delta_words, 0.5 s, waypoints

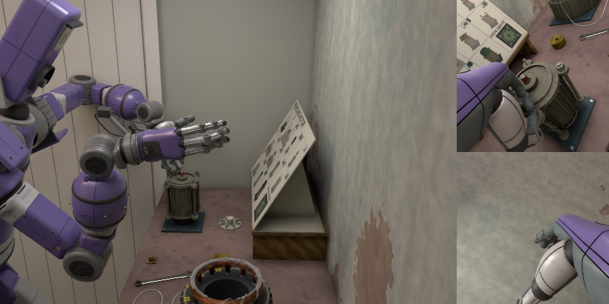R -49 258 861, 79 -17 59, 58 -10 -81, 96, tips 15 -12 123, 21 106 124, 4 106 125, -13 107 122. L -191 586 1365, 0 100 0, -79 0 61, 2, tips 17 -34 106, 18 -57 108, 6 -45 63, -10 -43 56. Base. Camera 747, 0 35 94, 100 0 0

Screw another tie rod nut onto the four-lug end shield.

R near 1 tipaway 0t500500500 L down 1 near 4 cw 55 tipleft 1 close 2t501494497i501508495m500500500r500500500
